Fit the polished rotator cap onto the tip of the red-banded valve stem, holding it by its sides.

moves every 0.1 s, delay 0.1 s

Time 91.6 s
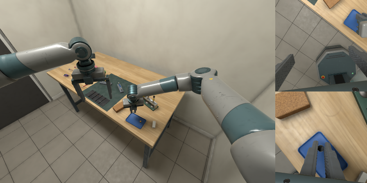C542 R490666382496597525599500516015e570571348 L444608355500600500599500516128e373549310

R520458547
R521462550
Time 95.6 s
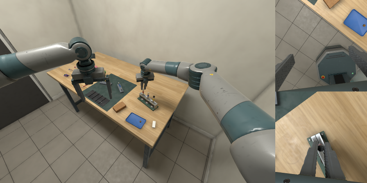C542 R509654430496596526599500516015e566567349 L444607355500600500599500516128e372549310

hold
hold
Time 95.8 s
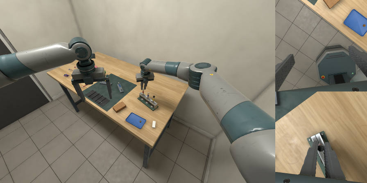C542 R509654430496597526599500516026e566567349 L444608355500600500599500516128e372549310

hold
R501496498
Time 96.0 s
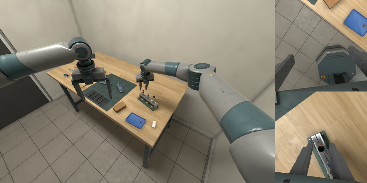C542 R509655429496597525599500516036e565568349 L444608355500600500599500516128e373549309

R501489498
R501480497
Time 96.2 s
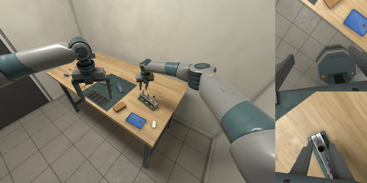C542 R509655429496597525599500516036e566568349 L444608355500600500599500516128e373549309

R501462495
R501449494
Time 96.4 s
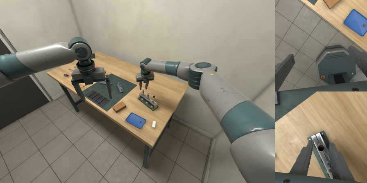C542 R509652429496597525599500516036e566566349 L444607355500600500599500516128e372549309

R501445493
R501452493e505472500 Le501501501
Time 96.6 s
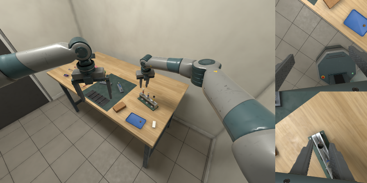C542 R509645428496597526599500516036e569562349 L444608355500600500599500516128e372549309

R501468495
hold
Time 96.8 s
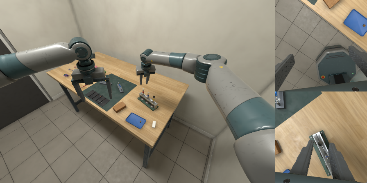C542 R510636428496597526599500516036e571557349 L444608355500600500599500516128e372549309

R500495498500500500500
hold
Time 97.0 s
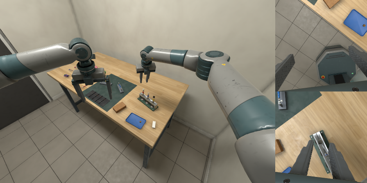C542 R510633427496597526599500516036e571555349 L444608355500600500599500516128e372549310

hold
hold
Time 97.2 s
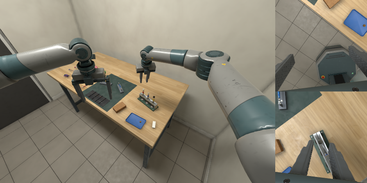C542 R510633427496597526599500516036e571554349 L444608355500600500599500516128e372549309

hold
hold
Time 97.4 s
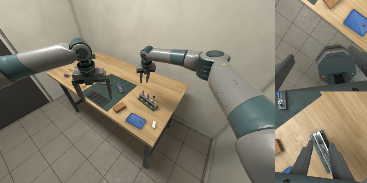C542 R510633427496597526599500516036e571554349 L444608355500600500599500516128e372549309

hold
hold
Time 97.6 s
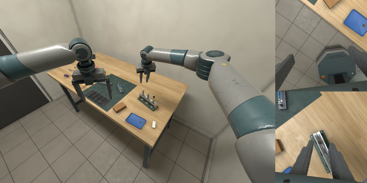C542 R510633427496597526599500516036e571554349 L444608355500600500599500516128e372549309

hold
hold
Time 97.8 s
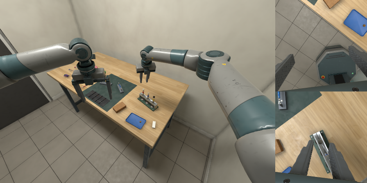C542 R510633427496597526599500516036e571554349 L444608355500600500599500516128e372549309

hold
hold
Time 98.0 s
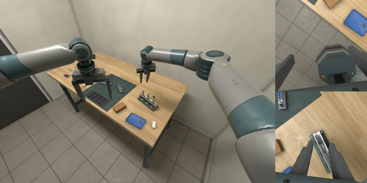C542 R510633427496597526599500516036e571554349 L444608355500600500599500516128e372549309

done
